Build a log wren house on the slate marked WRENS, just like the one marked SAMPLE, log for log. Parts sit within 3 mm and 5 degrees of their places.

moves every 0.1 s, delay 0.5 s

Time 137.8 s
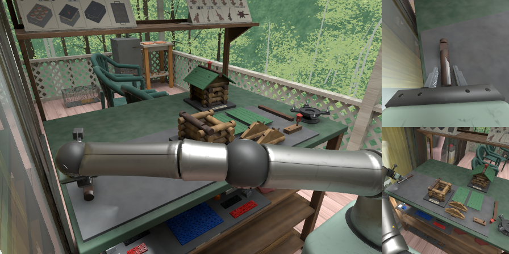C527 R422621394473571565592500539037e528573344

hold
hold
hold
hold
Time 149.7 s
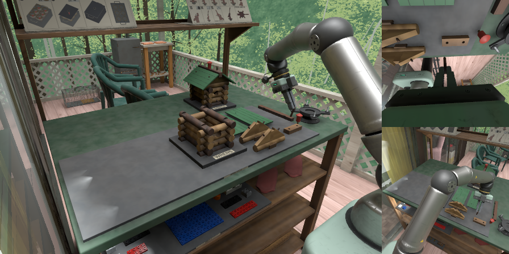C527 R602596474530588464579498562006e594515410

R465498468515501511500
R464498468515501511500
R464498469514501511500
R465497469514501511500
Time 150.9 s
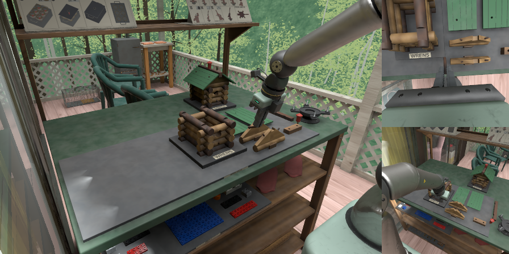C527 R553594431480592533583498556006e618491358

R485510500507500505500
R486511501506500505500
R486511501506501505500
R487511501506501505500
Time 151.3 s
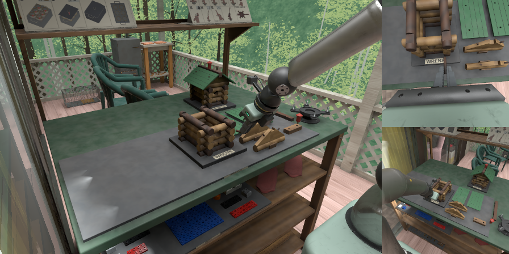C527 R544597426471584547583498555007e618491357

R488510503506500505500
R490507503504500504500
R495504502502500502500
hold
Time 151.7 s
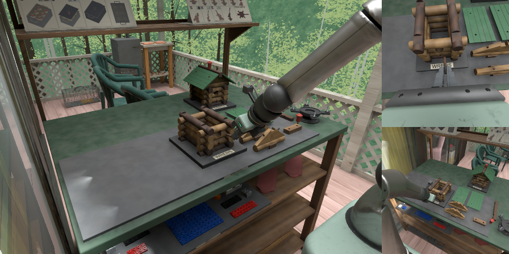C527 R537602426465576555584499555007e611492360

R500500500
hold
hold
hold
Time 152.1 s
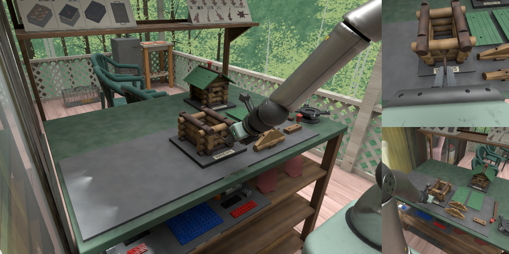C527 R533605427462571559584500554007e605493364

hold
R500505501
R500511501
R499516502
R499517502501500501500
R497512504
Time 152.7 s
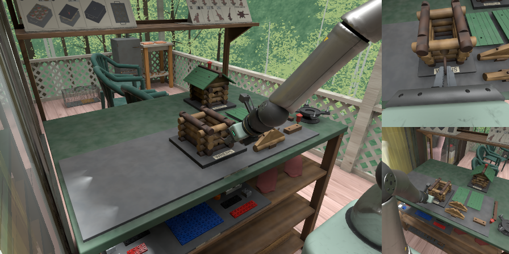C527 R533605427462571559584500554007e605493364

R496505505500500500500
R497502506
R498500505
hold
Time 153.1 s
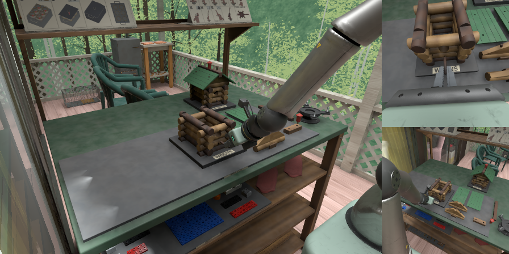C527 R533612428461570560584500554007e600495369

R499500501
hold
hold
R498500502
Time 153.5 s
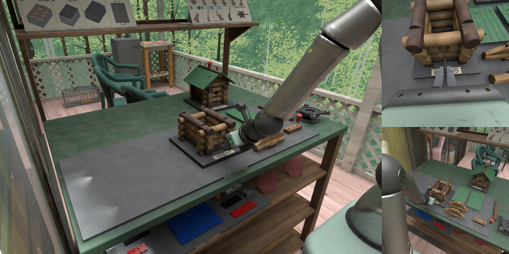C527 R532613430461570560584500554007e598496371

R496500506
R495500508
R495500509
R495500508
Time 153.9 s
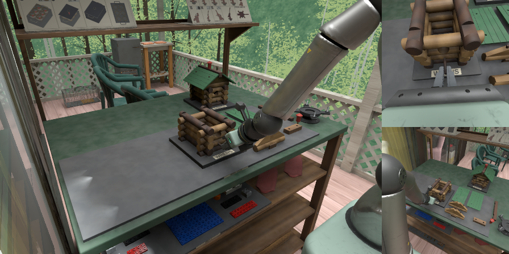C527 R531613430461570560584500554007e597496371

R496500507
R497499504
hold
hold
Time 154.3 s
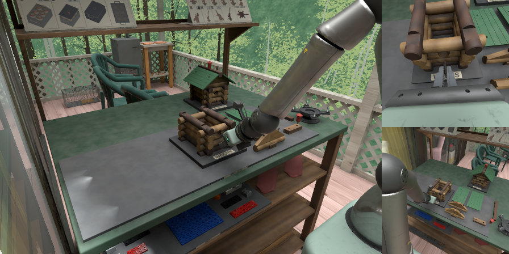C527 R529613434461570560584500554007e596497373

R500500499
hold
hold
R500500500500500500514
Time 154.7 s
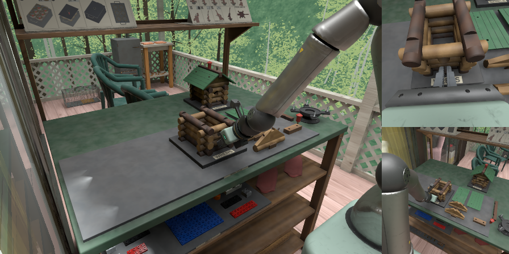C527 R528613436461570560584500554007e595497374

hold
hold
hold
hold
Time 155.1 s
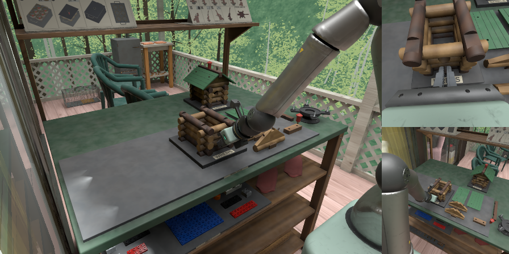C527 R528613435461570560584500554007e595497374

hold
R501493498
R503484497
R507476495499502500500
R512473495497505501500
R517479497495508501500
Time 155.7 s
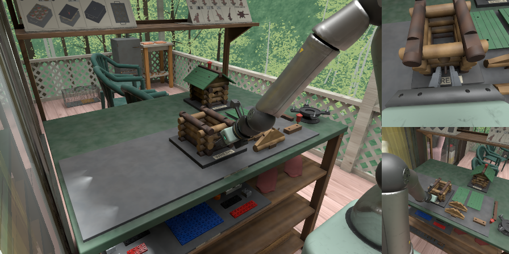C527 R528613435461570560584500554021e595497374

R521488501494512501500
R523493502492514501500
R525495502491515502503
R526496503491515502500
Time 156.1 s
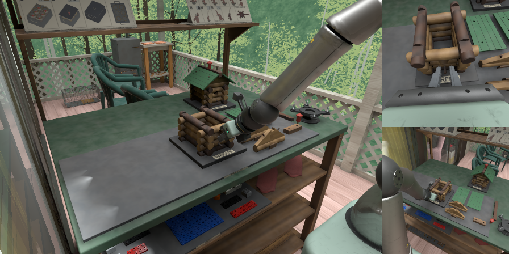C527 R532602433464572560587502550021e603494366

R525496503491515501500
R524496503491516502500
R524497504491516502500
R522498506491515501500
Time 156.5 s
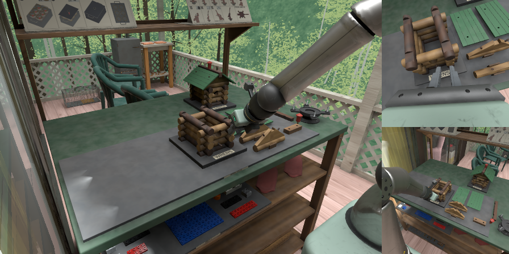C527 R541599434473577558594509533023e611492361

R520498507491515501500
R517499509491516502500
R516500511491516502500
R513500513491515502500
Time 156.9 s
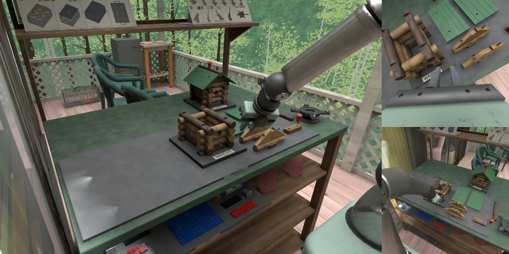C527 R552598435484584552599514508024e615491359

R512501514491515502503
R510502516491515501500
R508503517491515501500
R507504519491515502500
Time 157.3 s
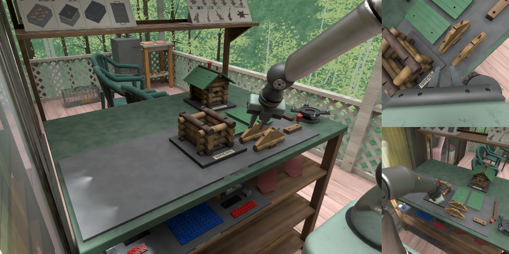C527 R560597439493590542597516482024e615492360

R506504521491515502500
R504504522491515502500
R503505521492515502500e482509523
R503505521492515502500
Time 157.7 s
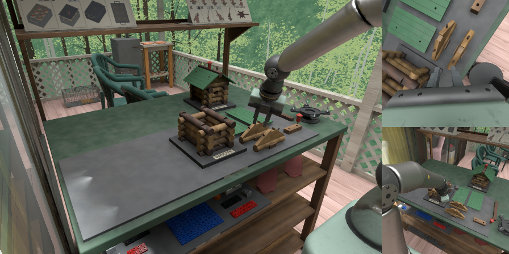C527 R565598446499595530590514458027e611493367

R503504522491515501500
R504504522491515501500
R503504520492514502500
R502503515495510502500
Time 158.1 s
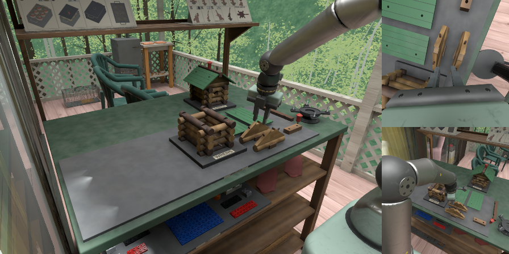C527 R567600457501599515575509435027e604496377

R501502509497506501500
R500501504498503500500
hold
R500500500
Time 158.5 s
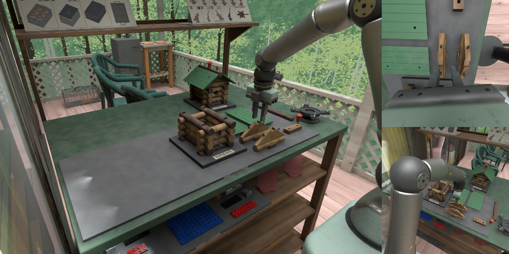C527 R568601465501600503561502420027e598501388

hold
hold
hold
hold
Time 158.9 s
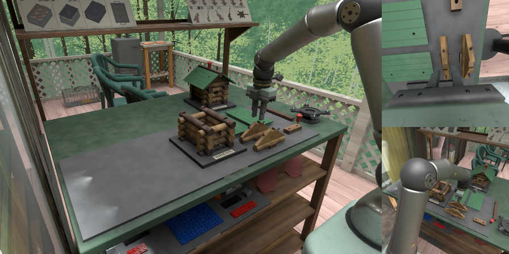C527 R568602468500600499556499417027e597503392

R500506500
R499512500501501501500
R499516500
R499518500
R499519500
R500517500
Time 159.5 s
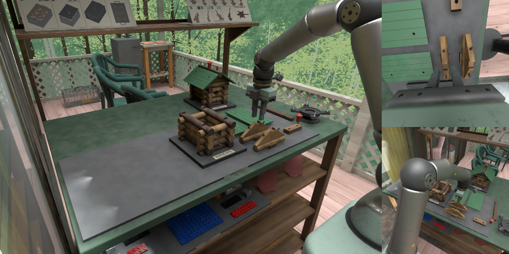C527 R568602467500600500556499417027e596503392

R500514500
R500511500
R500506500
hold
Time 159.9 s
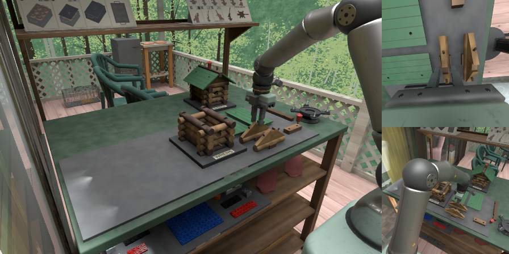C527 R568610467500600500555500417027e595505394

hold
R500500500500500500480
hold
hold
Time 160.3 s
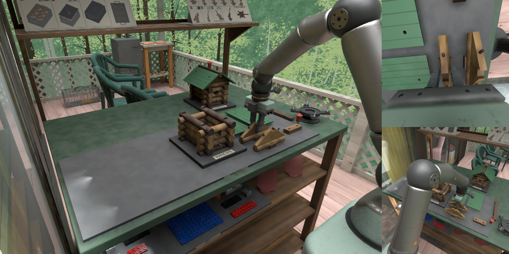C527 R568615467500600500555500417027e594506396

hold
hold
hold
R500493500
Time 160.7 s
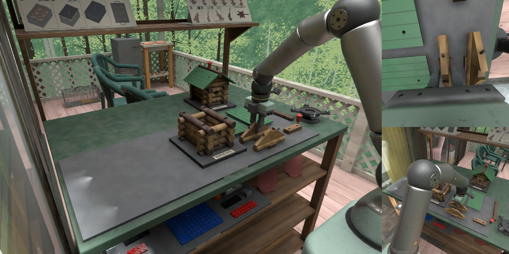C527 R568616467500600500555500417014e594506396

R500484500
R500470500
R500459500
R498453499
R496452497500500500500
R490453493
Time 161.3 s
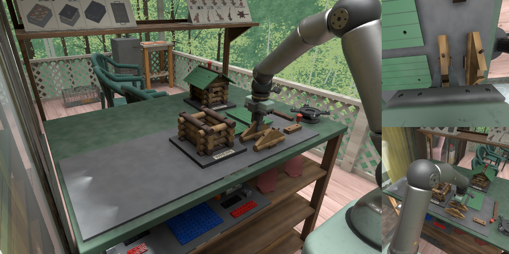C527 R568612467500600500555500417014e594505395

R483456489
R475463484
R468470480
R463478477
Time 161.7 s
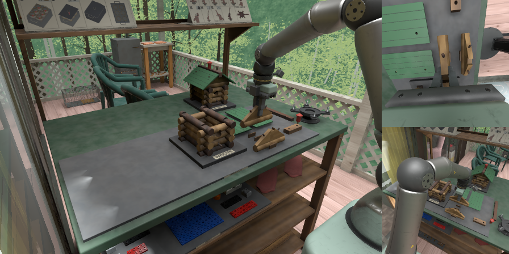C527 R567593467499600501555501417014e599501388

R461486476
R459490475
R459493474
R463499476
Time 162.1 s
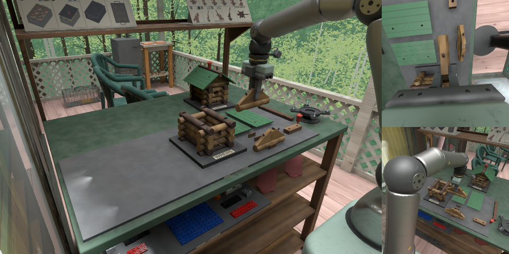C527 R554574459500600501555501417014e599498382

R468506479
R474517484
R480525488500500500500
R488524492
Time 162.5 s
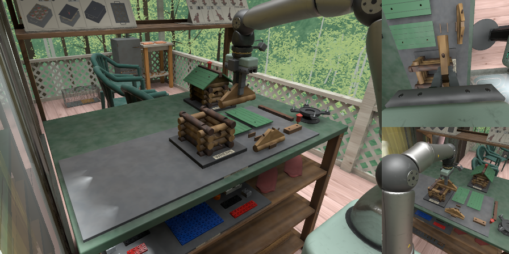C527 R539571449500600501555501417014e595499379

R494517496500500500500
R498509499
hold
hold
